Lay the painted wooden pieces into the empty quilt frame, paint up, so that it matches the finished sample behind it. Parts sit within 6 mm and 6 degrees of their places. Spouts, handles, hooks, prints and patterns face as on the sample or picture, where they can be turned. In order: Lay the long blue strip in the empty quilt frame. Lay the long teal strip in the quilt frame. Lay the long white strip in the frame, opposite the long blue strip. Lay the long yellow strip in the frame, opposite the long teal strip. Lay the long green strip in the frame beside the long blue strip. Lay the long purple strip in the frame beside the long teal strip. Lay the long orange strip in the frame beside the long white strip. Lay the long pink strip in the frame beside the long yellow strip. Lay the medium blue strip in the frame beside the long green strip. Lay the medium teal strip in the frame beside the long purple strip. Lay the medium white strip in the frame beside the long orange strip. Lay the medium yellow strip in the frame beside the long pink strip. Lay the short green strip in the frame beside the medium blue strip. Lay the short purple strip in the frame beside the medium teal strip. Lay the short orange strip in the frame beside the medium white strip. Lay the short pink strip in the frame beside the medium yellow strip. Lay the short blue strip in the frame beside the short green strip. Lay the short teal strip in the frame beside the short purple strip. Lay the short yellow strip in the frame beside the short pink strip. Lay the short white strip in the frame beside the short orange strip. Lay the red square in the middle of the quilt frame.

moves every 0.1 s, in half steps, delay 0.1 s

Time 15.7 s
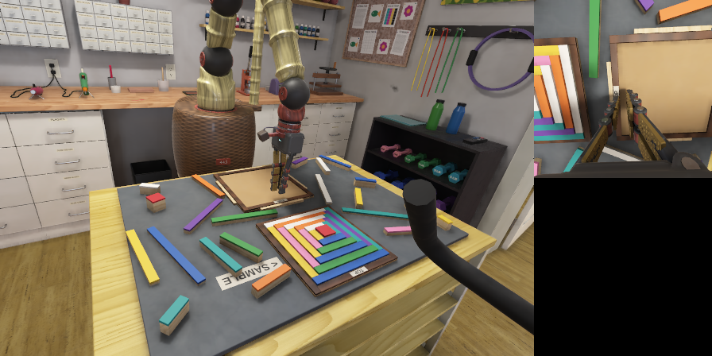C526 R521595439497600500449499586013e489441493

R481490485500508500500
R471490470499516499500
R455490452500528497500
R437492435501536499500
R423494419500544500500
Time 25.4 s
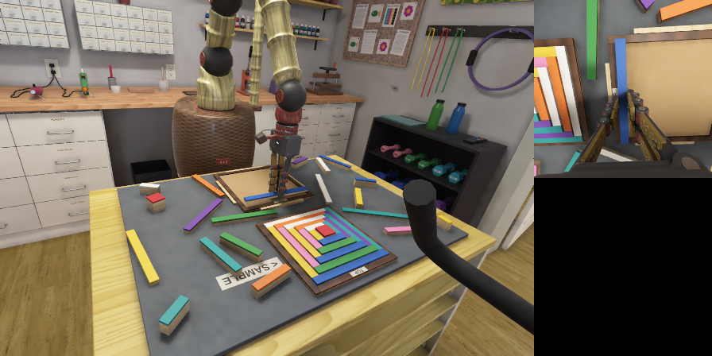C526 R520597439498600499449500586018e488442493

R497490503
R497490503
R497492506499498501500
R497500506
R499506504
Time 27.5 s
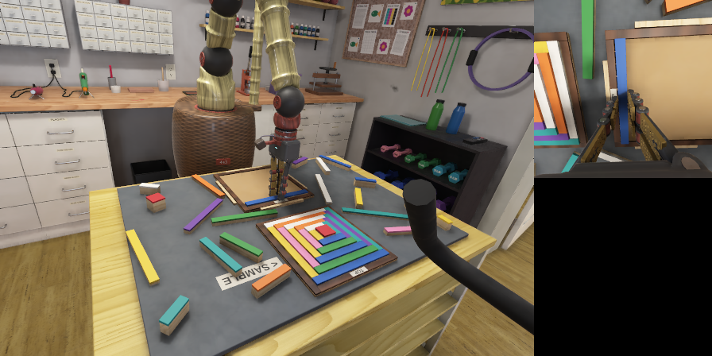C526 R521601440500600499449501586018e489444491

hold
hold
R499498501500500500540
R499496501500500500540
R499496501499500499540
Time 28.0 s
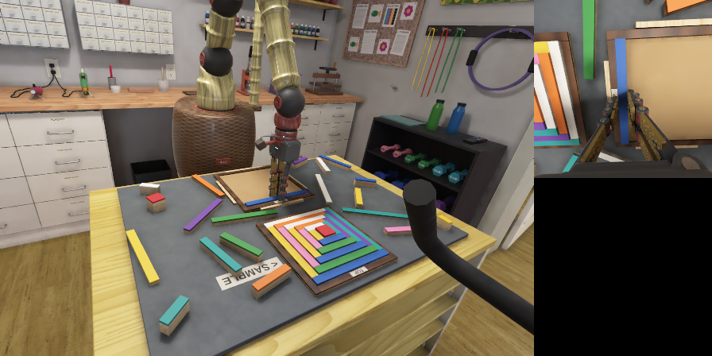C526 R521601440500600500449500586018e489444491

R499494501499500499540
R496494502500500500540
R497494500500500500540
R499492501
R504488501500502500500
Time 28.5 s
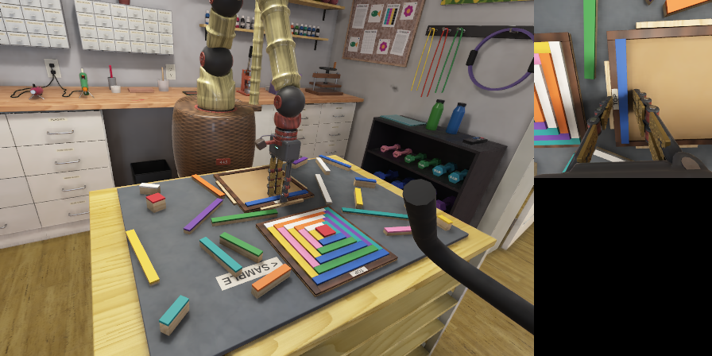C526 R521600440500600500449500586046e489444491

R517480499500506500500
R535474497500510500500
R561476494500514500500
R583484490500518500500
R604492485500524500500
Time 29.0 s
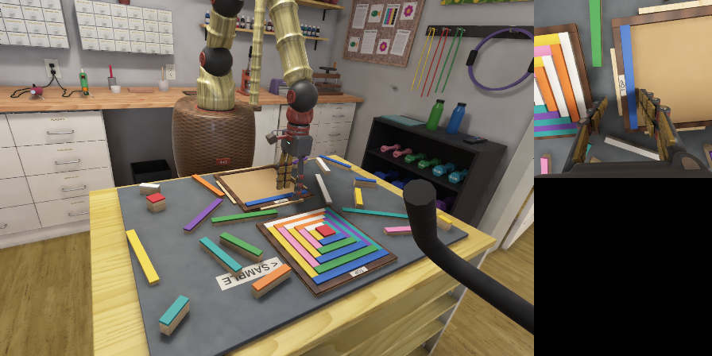C526 R531596438500600499456500590065e492443493

R616496485501526499500
R620496484500526497500
R620496484500528497500
R620496486500528497500
R620494486500528497500
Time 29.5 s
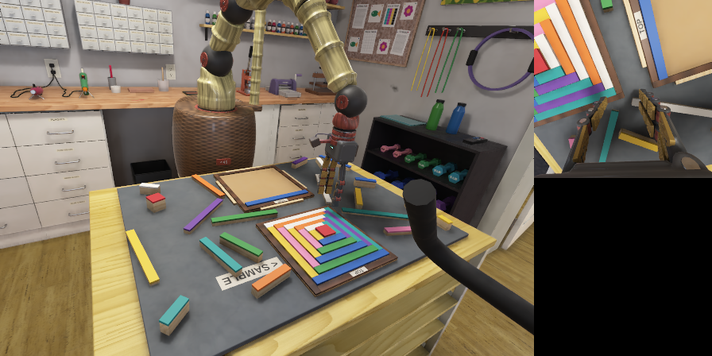C526 R562596434499600500479500598065e508453491

R616496485499526499500
R610496485499526499500
R593496489500522497500
R571496492500516497500
R544496494500510497500
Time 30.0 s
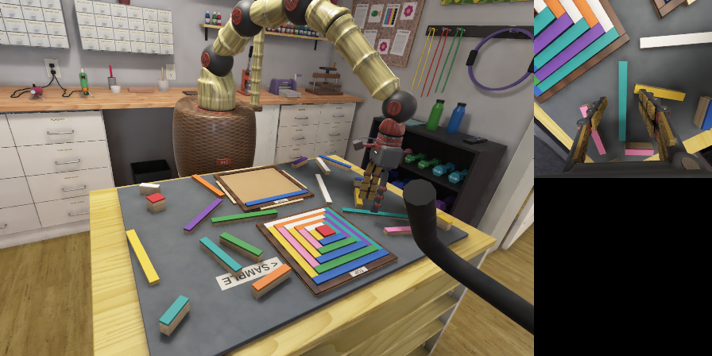C526 R591596430499600500502500600065e523468490

R523494496498506496500
R508494500
hold
R497496503500500500500
hold
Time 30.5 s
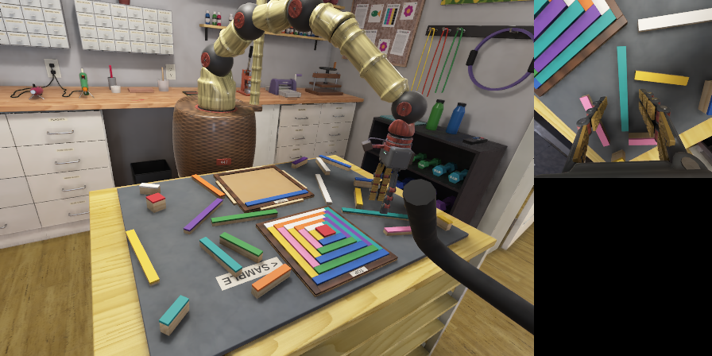C526 R596596430500600500506500600065e526472489

hold
R496516502500500500460
R493534502500500500460
R492536503500500500460
R496518502
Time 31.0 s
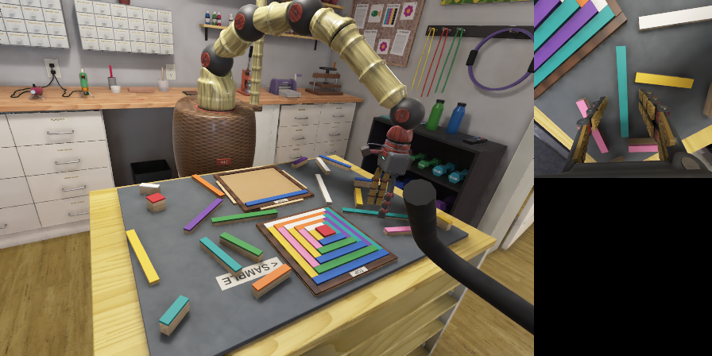C526 R596601430499600500506500600065e527474489

hold
R497498503500500500460
R497494503500500500460
R499496501500500500463
hold
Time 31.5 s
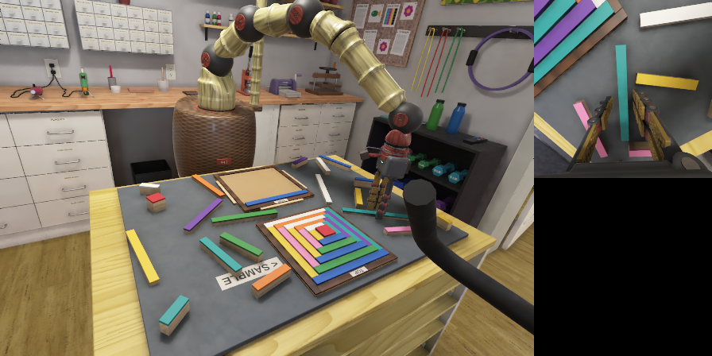C526 R596602430500600500506500600037e527476488

hold
R496496502
hold
hold
R496496502501500499494
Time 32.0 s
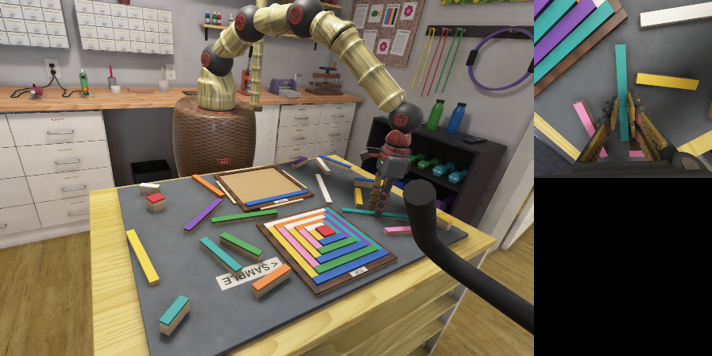C526 R596603430500600500506500600018e527476488

hold
hold
R496486504499500499500
R492472506499502499500
R478446515500508500500
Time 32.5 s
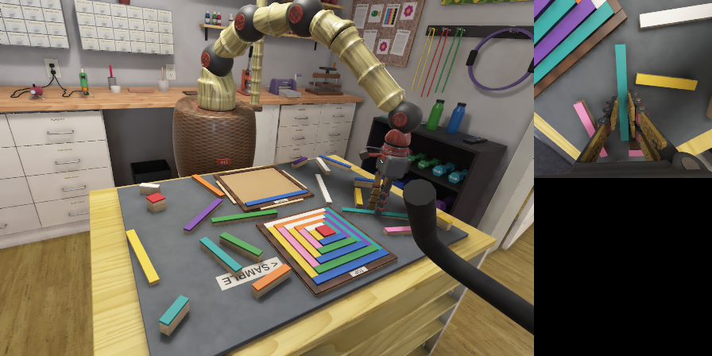C526 R595601430500600500506500600018e527475488

R461434527500514500500
R438440543500524500500
R417460556501532501500
R402480567501540501500
R395492574501544501500
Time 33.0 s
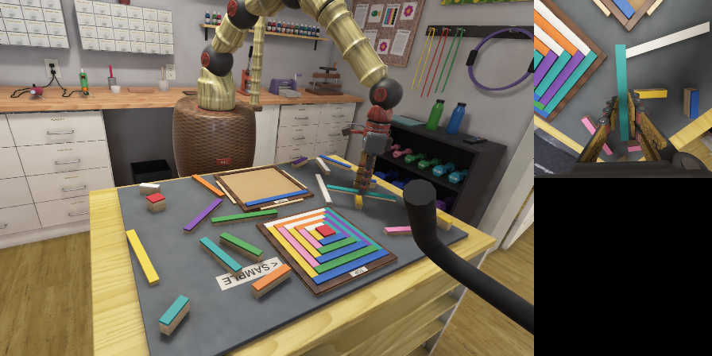C526 R581589440501600500526500597018e518457495

R389498577501544501500
R389498577501544501500
R389498577501546501500
R389500577503546503500
R392508574503544503500
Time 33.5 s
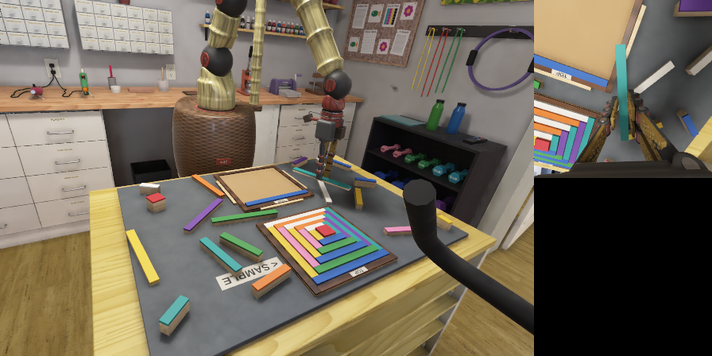C526 R552589460501600499563500578018e503440506

R397516571501542501500
R410524561501536501500
R429526549501528501500
R453522533501518501500
R472512518500510500500
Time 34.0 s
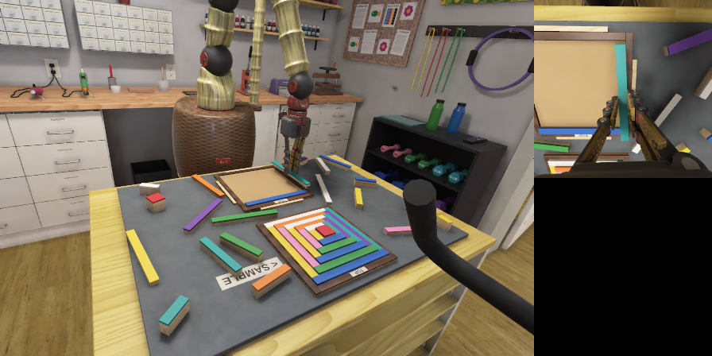C526 R530595476500600500584500554018e493434512

R487502507500506500500
hold
hold
hold
R499508499
R500516497
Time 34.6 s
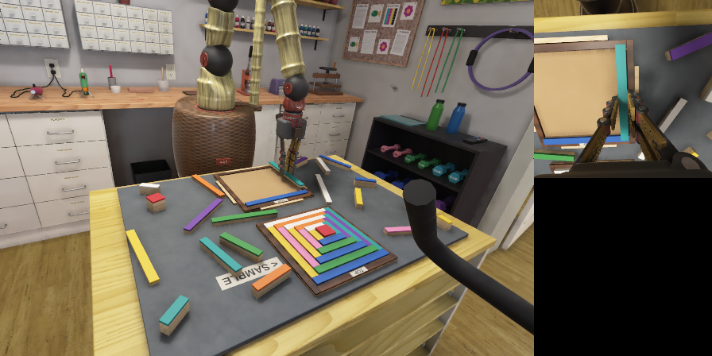C526 R527596477500600500586500551018e492434513

R500514497
R501504496
R500502497
R500506500
R502506504
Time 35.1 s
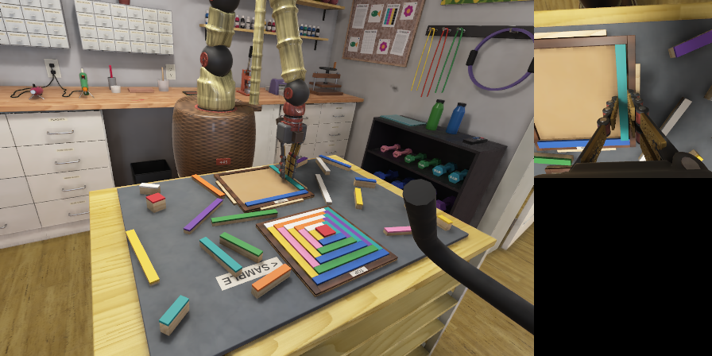C526 R528600476500600500586500551018e494436510

R502502507
R500498506
R499500504
hold
hold
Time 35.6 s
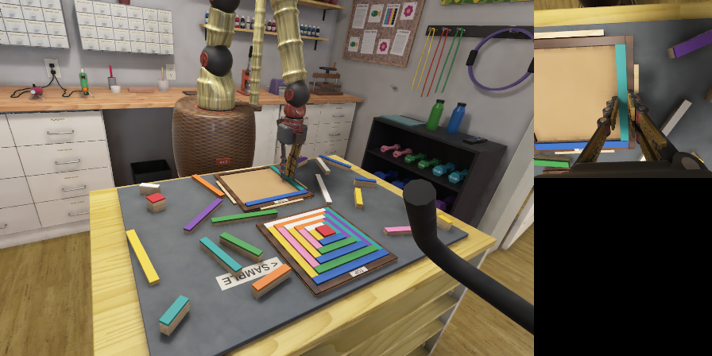C526 R529601477500600500586500551018e495437510

R499498501500500500540
R497496500500500500540
R497496500500500500540
R497496500500500500540
R497494503500498500540
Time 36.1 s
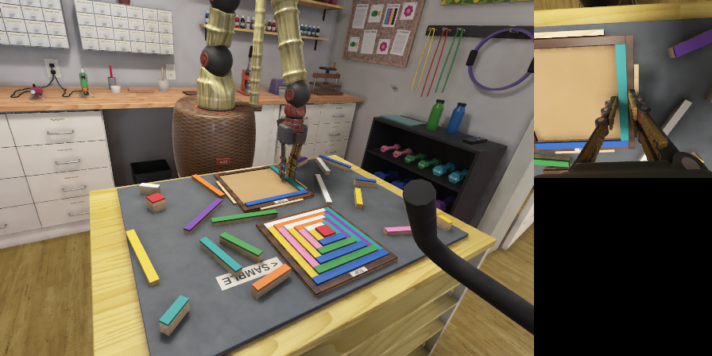C526 R529601477499600500586501551027e495437510

R497494503500500497534
R499492501
R501488499500502500500
R517480494500508500500
R532476489500516500500
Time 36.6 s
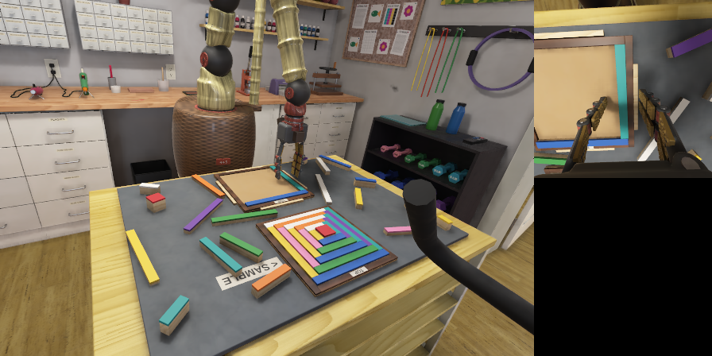C526 R529599477500600500587500550064e494436511

R555480483500524500500
R571486477500532500500
R588494470500540500500
R592500469500542500500
R581504472500538497500
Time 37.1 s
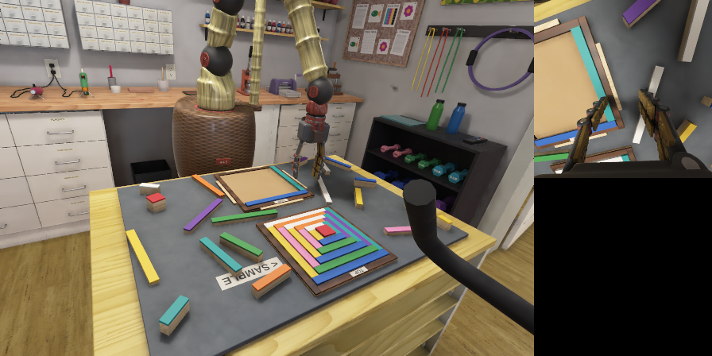C526 R548596471499600500597501524064e501439510

R563506480500530497500
R539502487500520497500
R520500494499512499500
R506498500
hold
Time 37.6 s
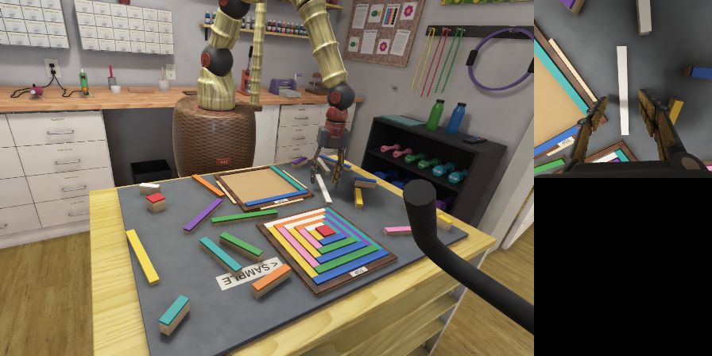C526 R561598466499600500600501503064e510445507

hold
R497496500
R497498500501500499460
R497508500501500499460
R499518501500500500460
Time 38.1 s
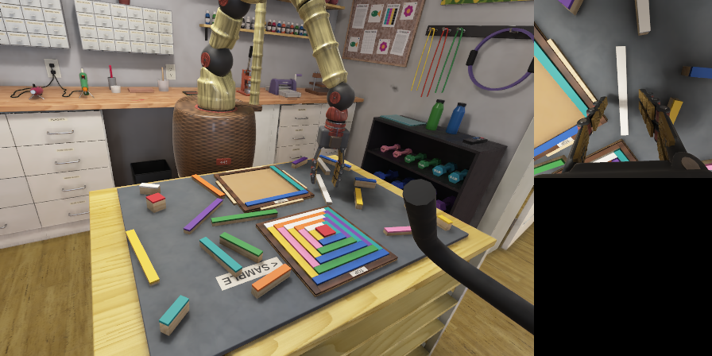C526 R561598466500600500600500503064e510445507

R497518503
R499510501500500500460
R499502501499500499462
hold
R496496502
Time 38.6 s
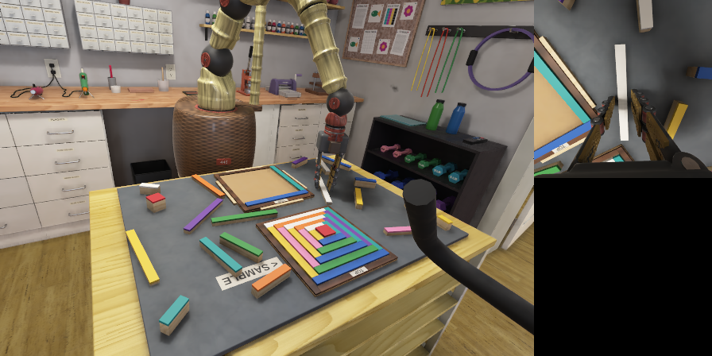C526 R561602466500600500600500503029e511448506

hold
hold
hold
hold
R499496501500500500494
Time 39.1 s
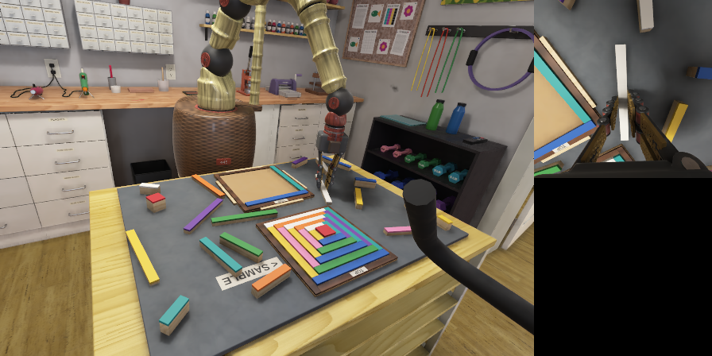C526 R561602466500600500600500503018e511448506

hold
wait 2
R494490503
R489482503500502500500
R473468505500510500500
R454460511500520500500
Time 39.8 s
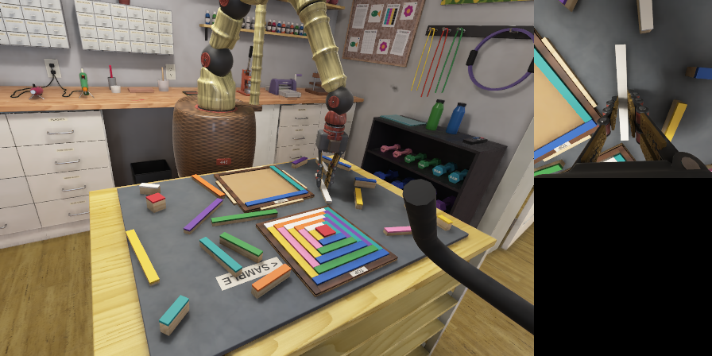C526 R560601467500600500600500503018e510446506

R424462519500532500500
R399474526500544500500
R381488528500552500500
R371496529501556501500
R367500531501558501500
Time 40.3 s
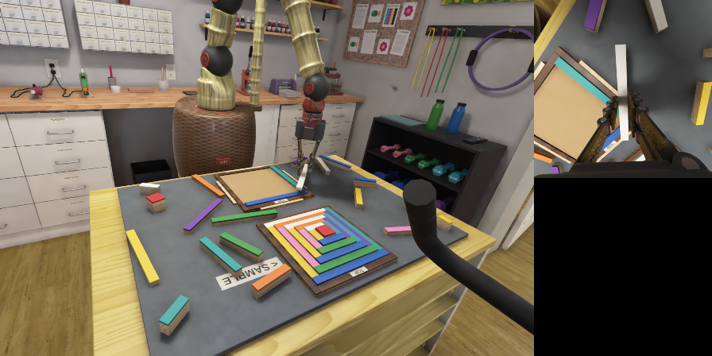C526 R539594471501600499596499471018e497436511

R367500531501558501500
R368500532500558503500
R374502532500556503500
R390506526500548503500
R413508520500538503500
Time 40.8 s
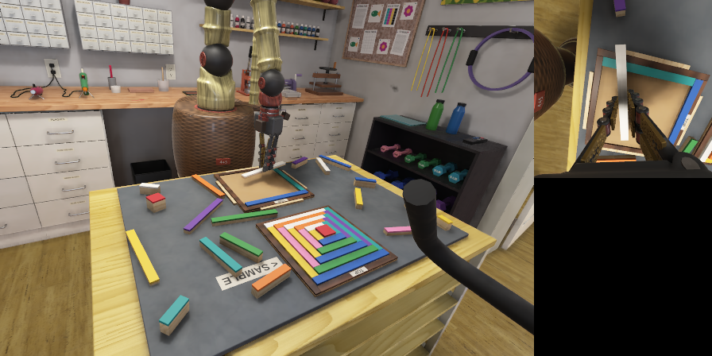C526 R505594479501600500568499427018e479429515

R441506513500524503500
R465502508499514501500
hold
R494498500
hold
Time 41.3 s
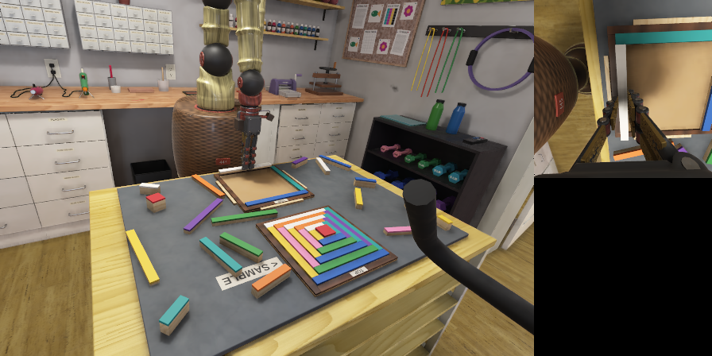C526 R492596483500600499551500414018e473428515

hold
R500506500
R501514501
R503512503
R504504504
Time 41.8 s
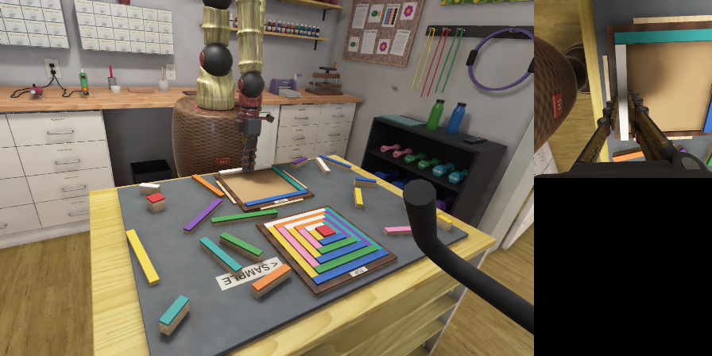C526 R492598482500600499551500414018e474430513

R502504504
R497508503
R493506504
R493502504
R493500504
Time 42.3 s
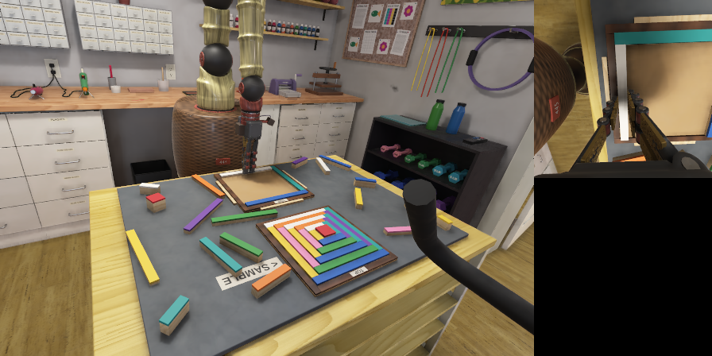C526 R492600483500600499551500414018e476431512

R494500503
hold
hold
R496498502503500500540
R497496500501500499540
R499496501500500500540
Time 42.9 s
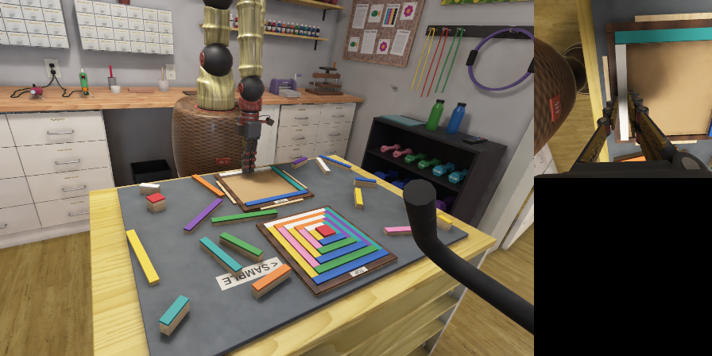C526 R492600483500600500551500414018e475431512

R499496501500500500540
R499496501500498500540
R497494500500498500540
R496492499
R494488495500498500500
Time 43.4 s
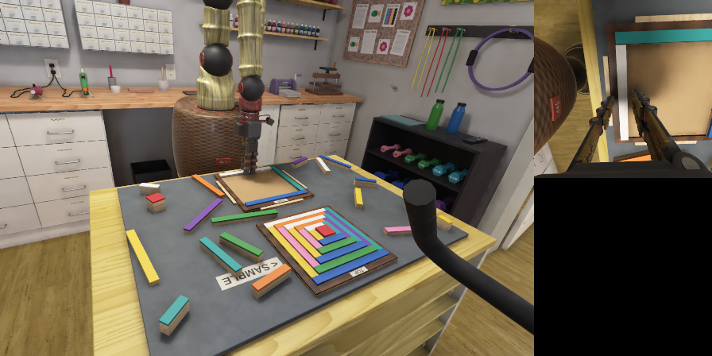C526 R492600483499600500551500414042e475431512

R488482481500492500500
R480478462500484500500
R470482433500472500500
R460486411500462500500
R453492393500456500500
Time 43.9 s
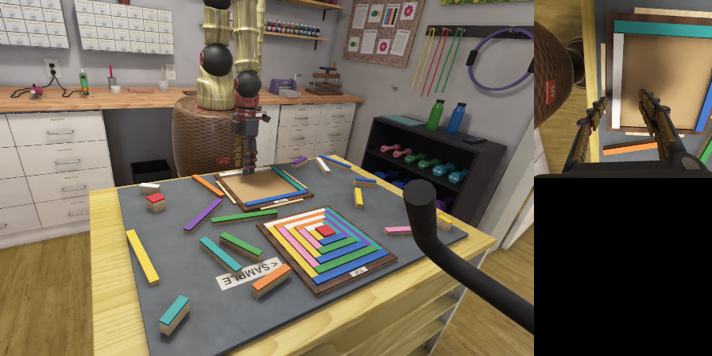C526 R488596475500600500561500421065e471429510

R448496383497452500500
R444498379497448500500
R444498379499448501500
R445496380499448501500
R447496379499448501500
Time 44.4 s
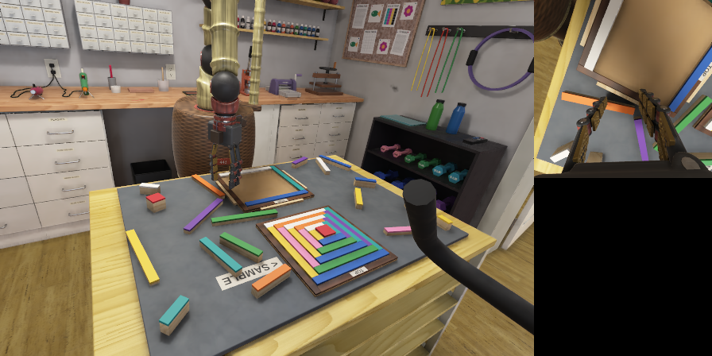C526 R476596444501600501589499455065e464435495

R447496379499448501500
R447498379496448502500
R447498379496448502500
R448496380499448501500
R448496380499448501500
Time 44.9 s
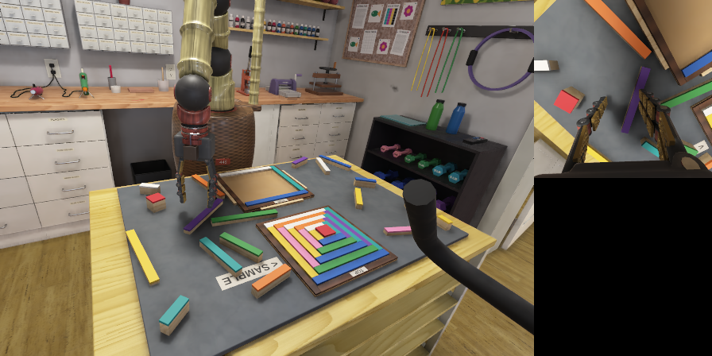C526 R462596412501600501600499501065e456445479

R448498380497450500500
R451500383497450500500
R453502390497452500500
R460506405497458503500
R468506426497466503500
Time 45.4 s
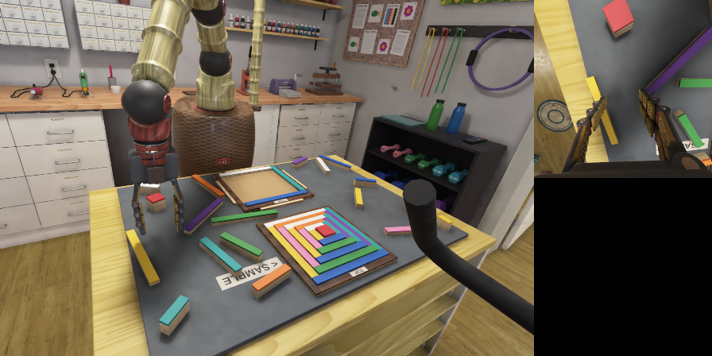C526 R448597380501600502589498545065e449461462

R482502452496478502500
R489498473497488500500
R497496492
hold
hold
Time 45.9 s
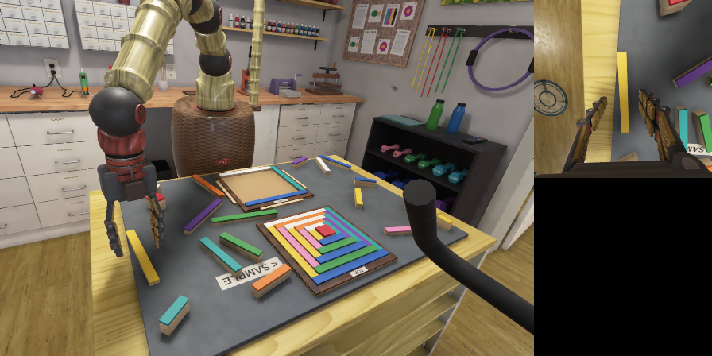C526 R443598368501600502579499561065e446471456

hold
hold
R503496503
R504496504
R504496504
hold
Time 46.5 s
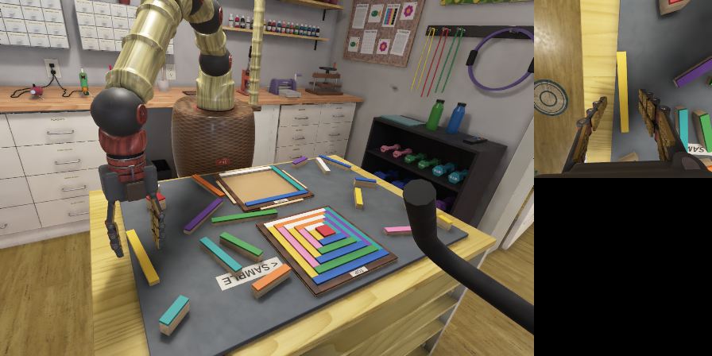C526 R444598367500600501579499561065e447471456

hold
R500508503500500500460
R500520503499500501460
R500520503499500501460
R503510503
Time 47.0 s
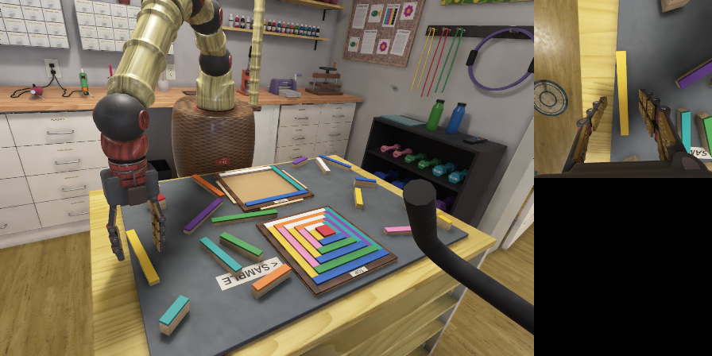C526 R444601368500600501579500561065e447472456

R502500504499500499460
R502498504500500500460
R500494503500500500465
hold
R500496503
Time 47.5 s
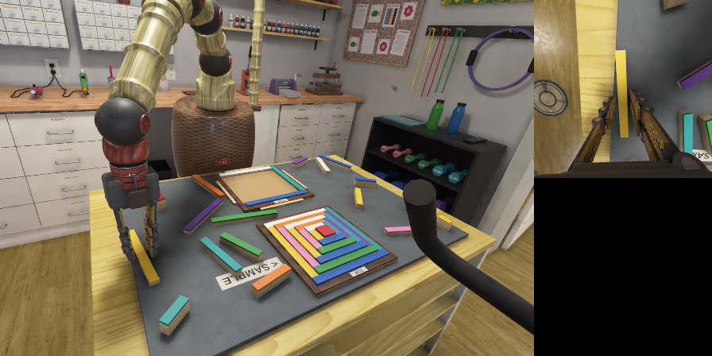C526 R444602368500600501579500561026e447473455

hold
hold
hold
R502490504500500500494
R503482508
